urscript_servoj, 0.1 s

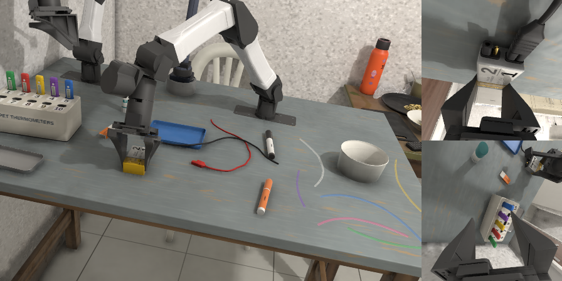R joints -6 -20 109 74 71 44, 277 -236 193, 31 30 -90, 66 62 43, 75. L joints 35 43 72 41 111 37, 502 34 17, 52 7 -85, -12 99 1, 49. Camera 1227 308 550, -86 -13 -50, -21 97 12
servoj([-0.0964, -0.3493, 1.9007, 1.2917, 1.2404, 0.7729]) # right
rq_move(0) # right
servoj([0.6113, 0.7428, 1.2545, 0.7174, 1.9337, 0.6487]) # left
rq_move(87) # left

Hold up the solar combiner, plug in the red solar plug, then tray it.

servoj([0.6106, 0.7421, 1.2188, 0.7521, 1.9210, 0.6293]) # left
rq_move(121) # left
